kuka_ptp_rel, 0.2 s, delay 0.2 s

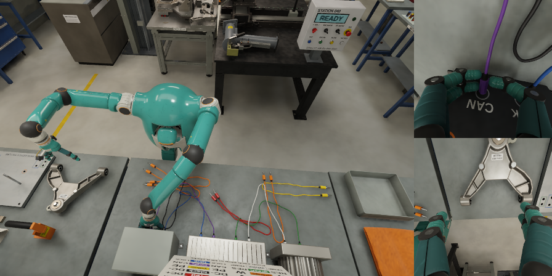R joints 7 102 20 100 -75 104 -74, 343 -503 1083, -1 0 -100, 0 -100 0, 126, tips 0 -75 146, 12 74 147, -12 74 147. L joints 111 18 -119 57 -62 45 149, 610 -24 862, 25 -11 -96, -7 99 -13, 12, tips 0 17 130, 12 -10 131, -12 -13 131. Torso joints 473. Base. Camera 815 285 1972, -59 -5 -80, -8 100 0

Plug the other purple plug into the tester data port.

R: PTP_REL {A1 -0.10, A2 -0.28, A3 0.35, A4 0.06, A5 -0.19, A6 0.27, A7 0.03}
L: PTP_REL {A1 -2.34, A2 -2.10, A3 3.06, A4 -8.22, A5 2.92, A6 6.31, A7 -8.45}
L: GRIP(0.0)
L: SET_thumb({thumb_x 0.0, thumb_y -10.1, thumb_z -4.8})
L: SET_index({index_x 0.0, index_y 5.1, index_z -3.1})
L: SET_middle({middle_x 0.0, middle_y 8.1, middle_z -3.6})
